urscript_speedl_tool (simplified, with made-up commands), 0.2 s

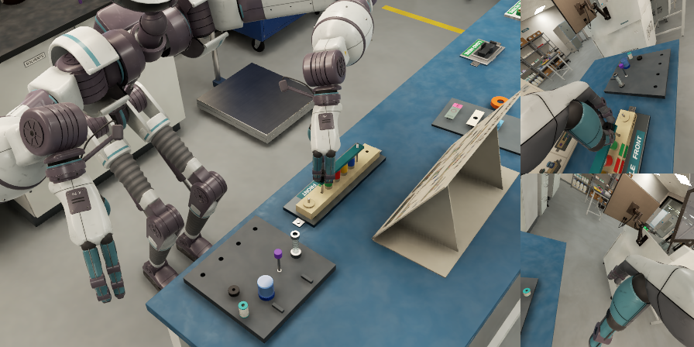R -329 819 672, 1 100 1, 30 0 -95, 119, tips 21 -14 152, 30 130 154, 6 130 155. L 82 1007 1076, -1 100 0, -7 0 100, 13, tips 22 -38 153, 34 -71 155, 8 -73 154. Base. Camera 1116, -5 68 73, 100 7 0

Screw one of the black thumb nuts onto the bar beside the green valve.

right: speedl(in_tool([0.000, 0.000, 0.000, 0.00, 0.00, 0.00]), a=5)
right: rq_move(0)
right: set_thumb([0.000, 0.000, 0.000])
right: set_index([0.000, 0.000, 0.000])
right: set_middle([0.000, 0.000, 0.000])
left: speedl(in_tool([0.000, 0.001, -0.023, -0.02, -0.01, 0.06]), a=5)
left: rq_move(255)
left: set_thumb([0.000, 0.000, 0.000])
left: set_index([0.000, 0.000, 0.000])
left: set_middle([0.000, 0.000, 0.000])
set_base([0.000, 0.000, 0.00])
